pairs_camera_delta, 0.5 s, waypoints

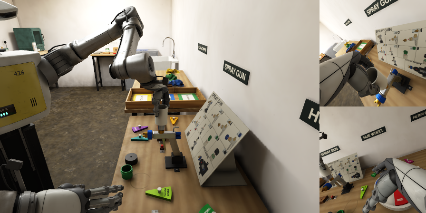R -163 220 490, 34 18 92, 94 0 -35, 104, tips 9 -10 133, 25 112 135, 6 113 135, -11 113 131. L 6 17 758, 2 91 40, -44 37 -82, 46, tips 14 -20 134, 26 -82 135, 7 -82 135, -11 -47 60. Base. Camera 596, -1 -92 -40

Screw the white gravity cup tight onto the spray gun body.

R: position x=+0 y=+0 z=+0 rotation rx=-0.3 ry=-0.1 rz=+0.3 thumb thumb_x=+0 thumb_y=+0 thumb_z=+0 index index_x=+0 index_y=+0 index_z=+0 middle middle_x=+0 middle_y=+0 middle_z=+0 ring ring_x=+0 ring_y=+0 ring_z=+0 | L: position x=+1 y=+1 z=+2 rotation rx=+1.3 ry=+52.8 rz=+23.2 grip=-15 thumb thumb_x=+0 thumb_y=-17 thumb_z=-3 index index_x=-1 index_y=+11 index_z=-2 middle middle_x=+1 middle_y=+9 middle_z=-2 ring ring_x=+0 ring_y=+0 ring_z=+0 | base forward=+0 left=+0 turn_left=+0.0
